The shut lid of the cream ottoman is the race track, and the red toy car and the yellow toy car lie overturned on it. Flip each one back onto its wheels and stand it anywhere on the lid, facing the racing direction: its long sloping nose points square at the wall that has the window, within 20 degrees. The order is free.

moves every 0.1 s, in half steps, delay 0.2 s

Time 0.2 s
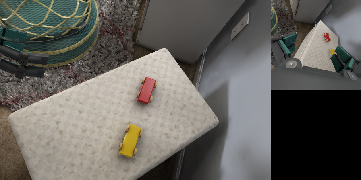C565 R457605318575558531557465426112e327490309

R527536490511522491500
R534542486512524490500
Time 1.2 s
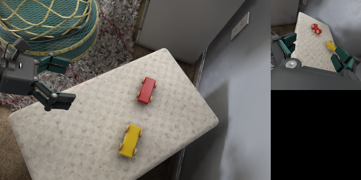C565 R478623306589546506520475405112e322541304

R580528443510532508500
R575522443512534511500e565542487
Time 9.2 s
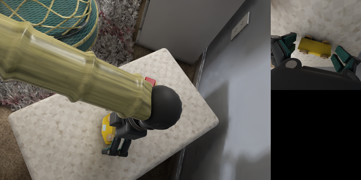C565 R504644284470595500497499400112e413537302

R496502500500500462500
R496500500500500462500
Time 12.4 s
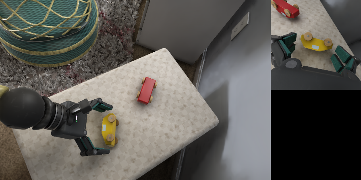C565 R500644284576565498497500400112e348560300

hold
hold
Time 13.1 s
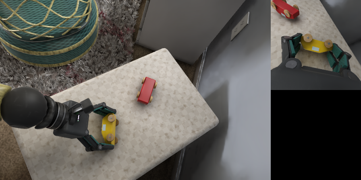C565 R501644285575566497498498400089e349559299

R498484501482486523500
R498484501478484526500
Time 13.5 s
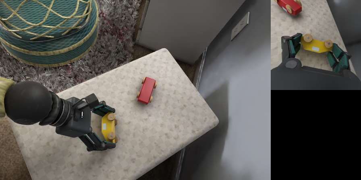C565 R500641285566575496508487401089e354550297

R497486499476488525500e528452492
R494488499476488525500e526452493
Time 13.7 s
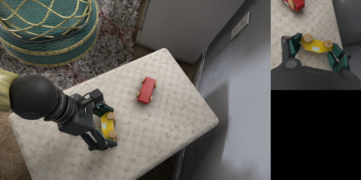C565 R500639284559580493515480403089e357545296

R494488499476488525500
R493490500476488525500
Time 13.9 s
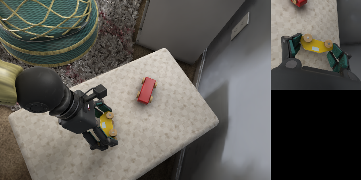C565 R499638284552585487522473406089e360542295

R494490502476490525500
R496492500476490525500
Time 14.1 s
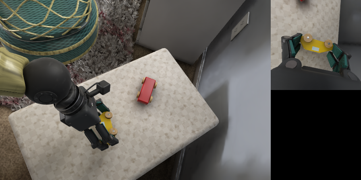C565 R498636284543588480531465412089e364537295

R493494497477490527500
R493496500478490528500
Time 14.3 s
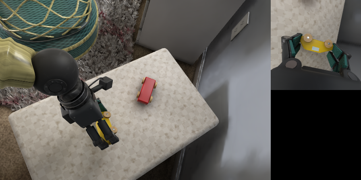C565 R498635284537589475536461415089e369533294

R493496500478492528500e549458502
R496498500480492529500
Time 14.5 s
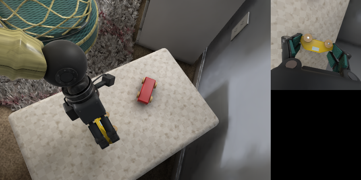C565 R497635284530590469544458420089e374529294

R496502500481492531500
R496504500481492531500
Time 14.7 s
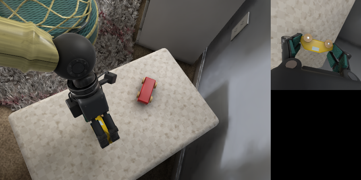C565 R496634284521590462551457426089e380526295

R494504499483490532500
R494506499485492533500
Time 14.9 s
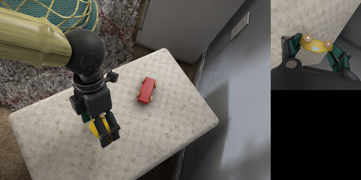C565 R495634283510589455560458432089e387523296

R496506500484492531500
R497508502484490531500e559480515
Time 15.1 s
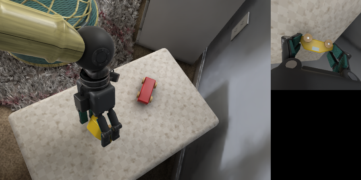C565 R495634283503587451566461435089e394520297

R497510499485490533500
R498514501485490533500
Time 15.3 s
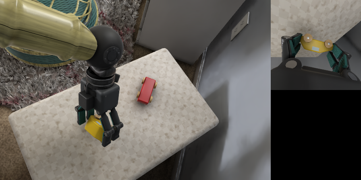C565 R494635283495584446572465440089e401519299

R498514501484490531500
R498514501483488530500
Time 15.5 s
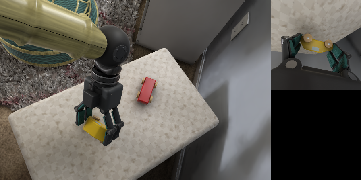C565 R494636283487580441579472445089e409519301

R498516501483488530500
R500518500483488530500
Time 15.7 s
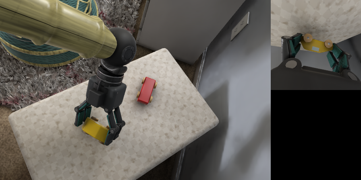C565 R493637283481574436584478450089e416519303

R500518500485486528500
R500518500485486526500
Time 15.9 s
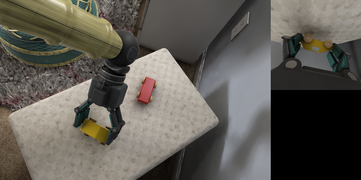C565 R493639283475566429589487457089e423520306

R500516500485488521500
R500514500487492517500
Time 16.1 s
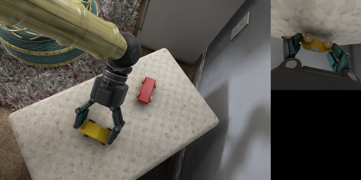C565 R493640283473561425592492461089e428521308

R500512500491494513500
R501510502494496506500
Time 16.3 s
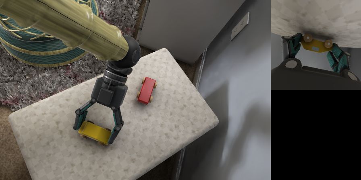C565 R493642282472553420594498466089e433523311

R500510500
R500508500
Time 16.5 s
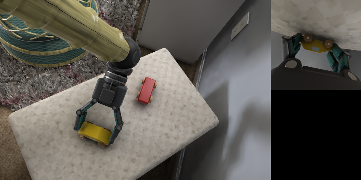C565 R493643283472551419595500467089e435524312

hold
hold
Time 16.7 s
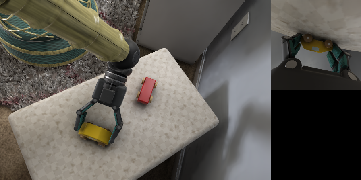C565 R493643283472550418595500468089e435524312

R500508500502500499523
hold
hold
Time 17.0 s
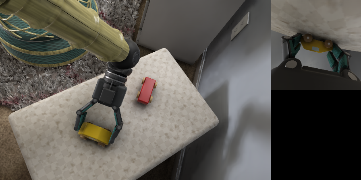C565 R493643283472551419595500468089e435524312

hold
hold
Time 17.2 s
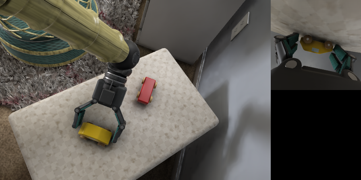C565 R493644283472551419595500468112e435524312

hold
R502490506502500499500e487478494
R504468514504500500500
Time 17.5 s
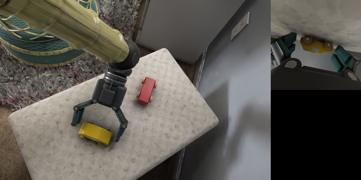C565 R493644283472551419595500468112e435524312

R506450517513500494500
R508442521523502488500
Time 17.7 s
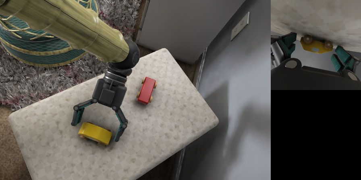C565 R493641284472552419595500468112e433522311

R507456519526506481500
R507480512522512474500
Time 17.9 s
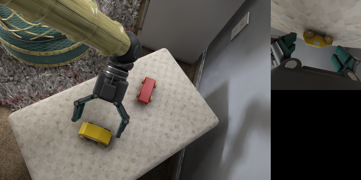C565 R494634286474560424594499467112e428515309

R510500508517516470500
R511504507516518469500
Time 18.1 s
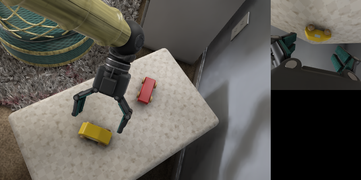C565 R495631288477566429593495464112e422513306

R515506512516516469500
R516506514513514468500e447510479
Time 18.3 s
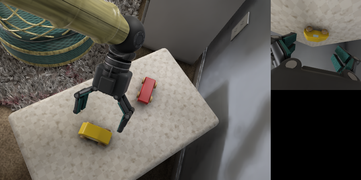C565 R496632289480573435590487458112e417514304

R518508517513516468500e451512482
R520510520515516467500
